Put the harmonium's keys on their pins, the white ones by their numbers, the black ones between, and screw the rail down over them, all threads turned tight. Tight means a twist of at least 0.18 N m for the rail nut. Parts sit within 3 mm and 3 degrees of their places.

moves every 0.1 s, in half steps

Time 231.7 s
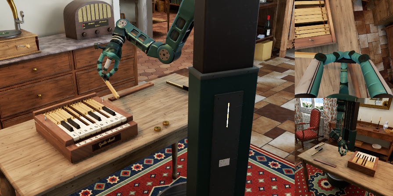C524 R445629618453588494496504600008t500491650i506503651m482510652e523605606

R493462550553500519500
R484476532563488517500
R476486513566478514500
R470492501566472510500
R469496491564466505500
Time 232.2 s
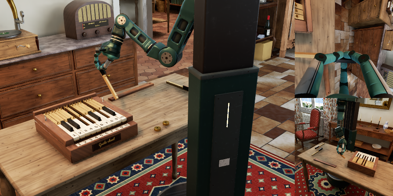C524 R440623624439573532483449584008t500491650i506503651m482510652e524606600

R469498487561462498500
R467504482557456492500
R464510478553452488500
R466518475546448482500
R467526475539446479500
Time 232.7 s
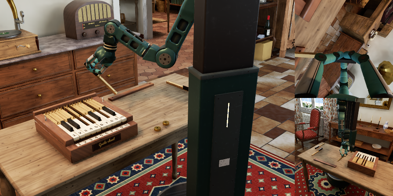C524 R431624620431563537452423542008t500491650i506503651m482510652e520605593

R469532476534446476500
R469536476529444472500
R471538477526444468500
R474538481523444467500
R476534482520444463500
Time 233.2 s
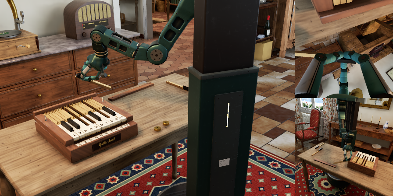C524 R424633614435573519425435490008t500491650i506503651m482510652e510600592

R475528483518444458500
R478520485516444452500
R483512485515444452500
R490502484515444452500
R499496484514444453500
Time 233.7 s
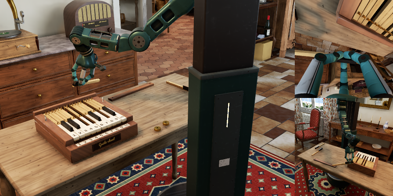C524 R419638609464593504423473442008t500491650i506503651m482510652e492585591

R509490478514442458500
R519490474511438463500
R529492467512440470500
R535496464510444478500
R538500463510452485500
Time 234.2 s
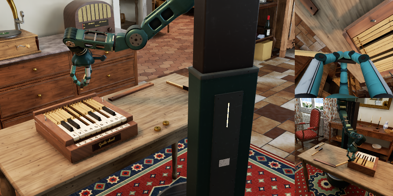C524 R426636601494600505465502407008t500491650i506503651m482510652e488582584

R534502467508462488500
R527504475506472492500
R517504484504480495500
R509502491503488499500
hold
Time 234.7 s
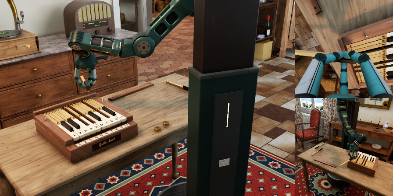C524 R432636596498600508484508402008t500491650i506503651m482510652e495589580

hold
hold
B498500504
B494500517
B488500535
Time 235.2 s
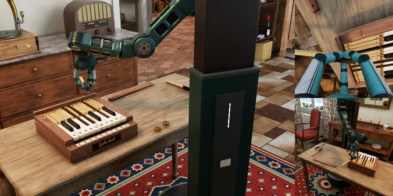C524 R431636591498600508487508401008t500491650i506503651m482510652e495589578

R501502494 B482499552
B478499562
B477499565
R501500498 B478499563
B481499555
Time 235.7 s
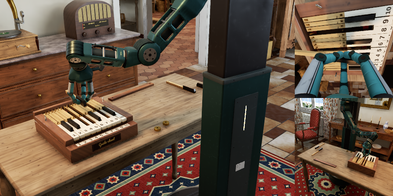C524 R434636550496600508509508401008t500491650i506503651m482510652e499589553

B486499541
B492500522
R498504504
R497504505
hold
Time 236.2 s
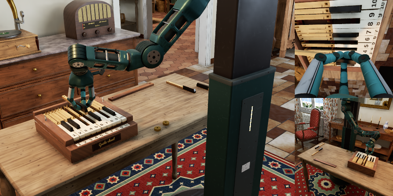C524 R436636541495600507515508401008t500491650i506503651m482510652e501589545

hold
hold
hold
R503512493503494504500
R505520489505490507500
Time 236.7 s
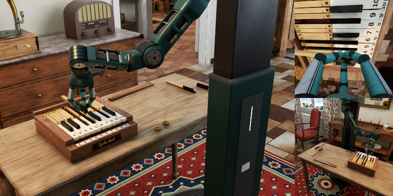C524 R436637540494600508516509402008t500491650i506503651m482510652e502589545

R505526489505492507500
R503524495
R501516498
R500508500
hold
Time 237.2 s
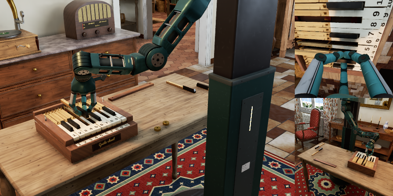C524 R436641539491599510520512403008t500491650i506503651m482510652e504591544

hold
R500508500499500502500
R499514502
R499520502501498503500
R499520502
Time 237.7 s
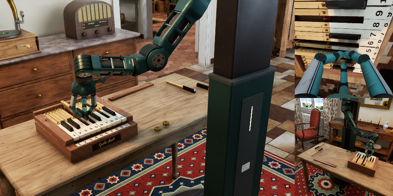C524 R436644539490599510520512403008t500491650i506503651m482510652e505592545

R500516500500500500500
R498512499
R498510499
R500510500
R500514500
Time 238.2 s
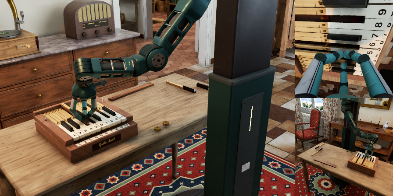C524 R436647539490599510520512403008t500491650i506503651m482510652e505592545

R500518500
R500514500
hold
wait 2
Rt500501500i495497497
Rt500495501i503502499m504498498
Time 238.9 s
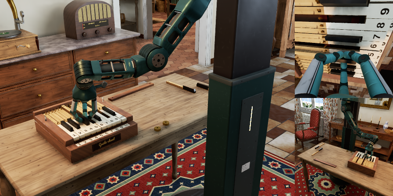C524 R436649539490599510520512403008t500490650i506503651m482510652e505592545

Rt500489502i511507501m499500500
Rt500487502i514508501m498501500
Ri513508501m498501500
Ri507504501
Ri502501501
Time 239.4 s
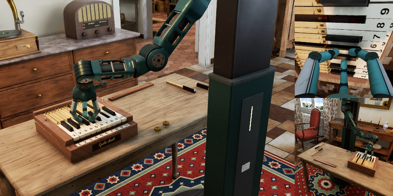C524 R436649539490599510520512403030t500477652i520512652m480511652e505592545

hold
R500502500
hold
R500500500
hold
R500494500
R500484500
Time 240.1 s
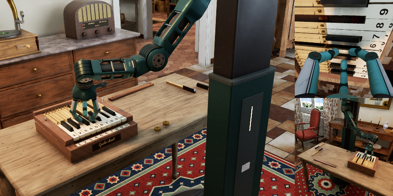C524 R436648539490599510520512403030t500477652i520512653m480512652e505592545

R503476512498502499500
R509474536494506495500
R521478568491512491500
R530484599490514489500
R537488616492516489500
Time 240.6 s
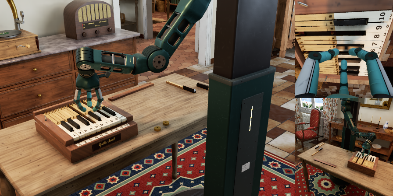C524 R440641552495600505513505401030t500477652i520512653m480512652e507596552

R544492621493516492500
R550496622495516496500
R555500620499518497500
R561506618501520498500
R563514613501524498500
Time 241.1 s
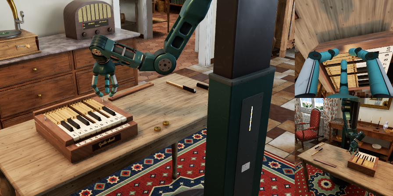C524 R453640580500600501499501400030t500477652i520512653m480512652e517604567

R568520606501528498500
R572526599499532497500
R576530595499534497500
R579530589502534496500
R585530586502532496500
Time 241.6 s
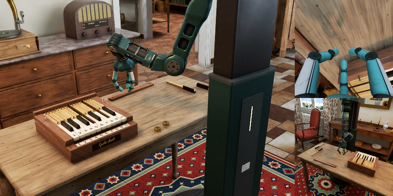C524 R475646609502600499469500405030t500477652i520512653m480512652e529608576

R591530582501532498500
R597528580500530500500
R600524577500526500500
R607522574500522500500
R611520569502518501500
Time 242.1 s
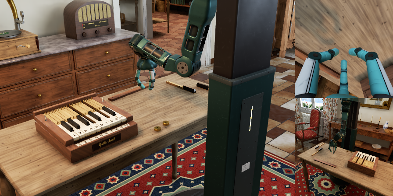C524 R501653630501600498446499416030t500477652i520512653m480512652e543611579

R613518566502516501500
R615514565503516499500
R617512561503514499500
R619510557503514499500
R621508557503512499500
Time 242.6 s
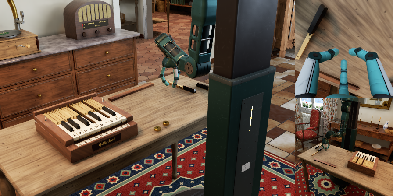C524 R529656644500600498435498424030t500477652i520512653m480512652e552613577

R622506555503512499500
R621506552503512499500
R617506548503512499500
R606506542504510497500
R590508535502510496500
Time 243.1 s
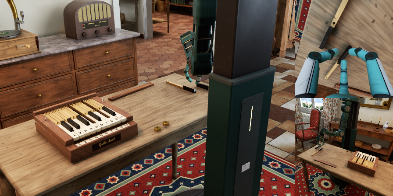C524 R561657657499600499427499432030t500477652i520512653m480512652e555612581

R569508527501508498500
R550508520
R531506513503502499500
R513504506501502498500
hold
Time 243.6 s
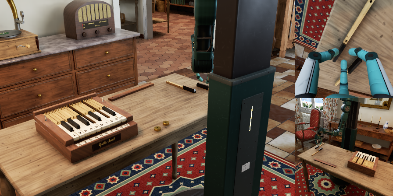C524 R576658662499600500423500436030t500477652i520512653m480512652e557611586

hold
R500502500
R502510501
R503526504
R503536504
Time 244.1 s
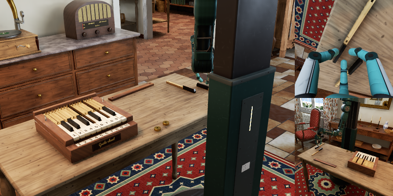C524 R576660663500600500423500436030t500477652i520512653m480512652e557611586

R501536503
R500530500
R498522499
R498514499
R500508500
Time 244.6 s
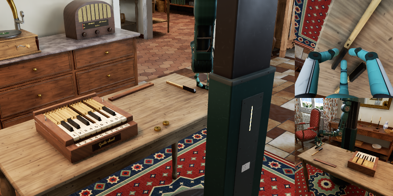C524 R576667663500600500423500436030t500477652i520512653m480512652e557611586

hold
hold
hold
Rt500505500i495497500m504498500
hold
Rt500505500i495497500m504498500
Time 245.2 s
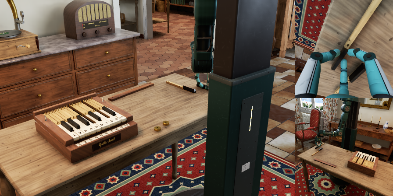C524 R576667663500600500423500436022t500481652i516509653m483510652e557611586

Rt500505500i495497500m504498500
Rt500505500i495497500m504498500
Rt500500499i499499499m504498500
Rt500499499m505497500
Rm505497500
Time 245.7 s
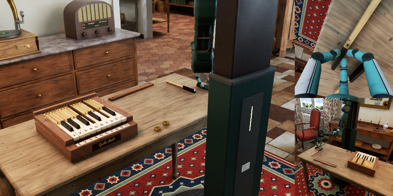C524 R576667663500600500423500436017t500482653i514508653m487508653e557611586

Rm505497500
Rt500502499i498499499m503498498
Rt500506498i494497498m505497496
hold
R500500500m503498498
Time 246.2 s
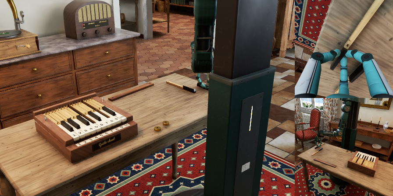C524 R576667663500600500423500436011t500482653i511506651m491505651e557611586

R500494500t500505498i498498499
R500486500m502498499
R500474500i499498499m502498499
R499464502
R499460502i499498499m502497499
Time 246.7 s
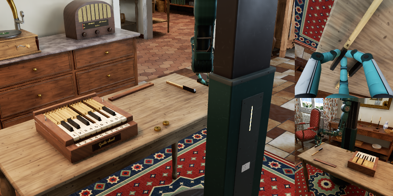C524 R576660663500600500423500436011t500482653i511506651m490506652e557611586

R500464500i499498499m502497499
R500470500i499498499m501497499
R500480500i499497499m501497499
Ri499497499m501497499
Ri499497499m501497499
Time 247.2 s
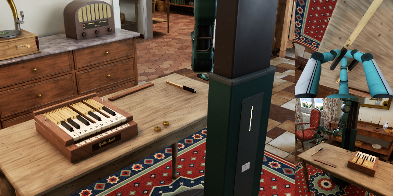C524 R576655663500600500423500436011t500482653i511506651m491505652e557611587

Ri499497499m501497499
Ri499497499m501497499
Ri499497499m501497499
R496502500i499497499m501497499
R477500502501504498500i500497499m501497499
R452498503501510498500i500496499m500497499
R423498507500514500500i500496499m500497499
R403500508500516500500i500496499m501497499
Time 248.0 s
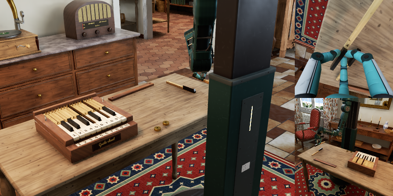C524 R566654664501600500419501441012t500482653i511506651m490506652e555611589

R387502510500520500500i500496499m501497499
R376504509498522499500t500506497i500496499m501497499
R370506506498522499500i500496499m501497499
R370506506499522502500i500496499m501497499
R371506504498524504500i500496499m501497499
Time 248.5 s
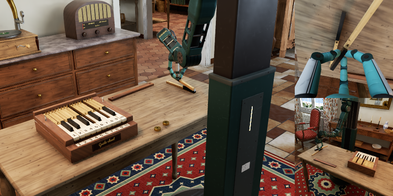C524 R534655666501600500410501457011t500482652i511506651m490506652e543607598

R372506503497526505500i500496499m501497499
R375508497497528507500i500496499m501497499
R378508494496530513500i500496499m501497499
R385506489497534521500i500496499m501497499
R394506484496536527500i500496499m501497499
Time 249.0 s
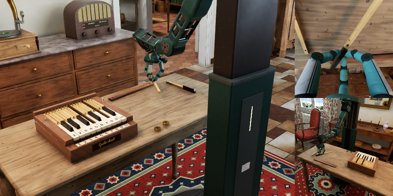C524 R504656666494600498402494479011t500482652i511506651m490506652e527597610

R406506479498540532500i500496499m501497499
R415506474499544535500i500496499m501497499
R424506465502548537500i500496499m501497499
R431508458506552534500i500496499m501497499
R439506452507558528500i500496499m501497499
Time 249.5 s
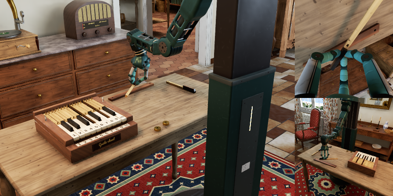C524 R478657658464593509410463522011t500482652i511506651m490506652e525598606

R442504450505562522500i500496499m501497499
R444502451502566514500i500496499m501497499
R445502453497568507500i500496499m501497499
R446500456489566499500i500497499m501497499
R447500459483566494500i500497499m501497499
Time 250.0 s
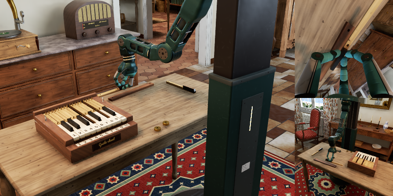C524 R463657646467589531441455567011t500482652i511506651m490506652e522600597

R450496460474564490500i500496499m501497499
R456492459469562487500i500496499m501497499
R463484453466558488500i500496499m501497499
R470478448466558488500i500496499m501497499
R476468439467558491500i500496499m501497499
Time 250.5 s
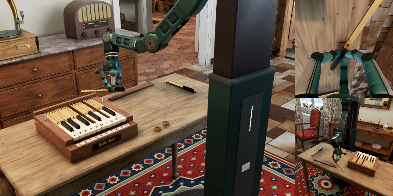C524 R452654633492598517485482597011t500482652i511506651m490506652e508590603

R481462433472556493500i500496499m501497499
R489458426480554495500i500496499m501497499
R496454416487552496500i500496499m501497499
R501454407492548498500i500496499m501497499
R504458400496546500500i500497499m501497499
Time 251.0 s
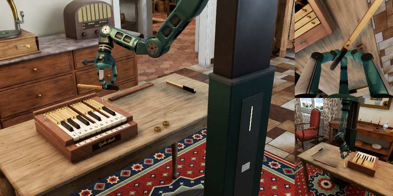C524 R449643615499600502528498596011t500482652i511506651m490506652e511596595

R504466391498542499500i500497499m501497499
R503474384498536499500i500497499m501497499
R503486379498532499500i500496499m501497499
R506496378497532501500i500496500m501497500
R505504380498530504500i500496500m501497500
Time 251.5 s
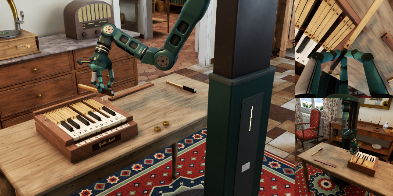C524 R449636584500600501559499581011t500482652i511506651m490506652e519604579

R505510389498526504500i500496499m501497499
R504516409497522505500i499496499m501497499
R504524431497518505500i500496499m501497499
R502532463i500497499m501497499
R499536488499502502500i500497499m501497499
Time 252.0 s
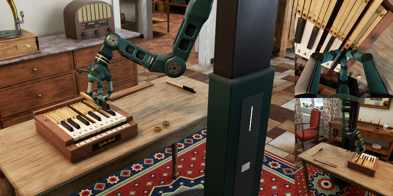C524 R450640560496600500574503567011t500482652i511506651m490506652e527608570

R500526500i500497499m501497499
Ri500497499m501497499
Ri500496499m501497499
Ri500497499m501497499
Ri500497500m501497499
R497502501502500496500i500497500m501497499
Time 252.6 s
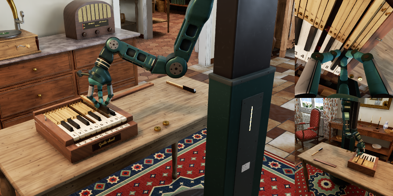C524 R450643560496600500574503567011t500482652i511506651m490506652e528608570

R496502498502502492500i500496499m501497499
R496502498i499496499m501497499
R498506499i499496499m501497499
R500510500i500497499m501497499
R500512500i500497499m501497499
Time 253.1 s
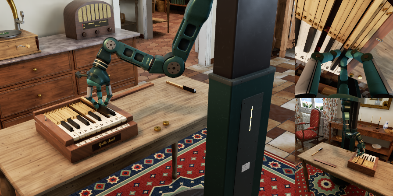C524 R449644559499600500575500566011t500482652i511506651m490506652e526608569

R500514500i500497499m501497499
R500518500i500497499m501497499
Ri500497499m501497499
R500506500i500497500m501497499
Ri500497500m501497499
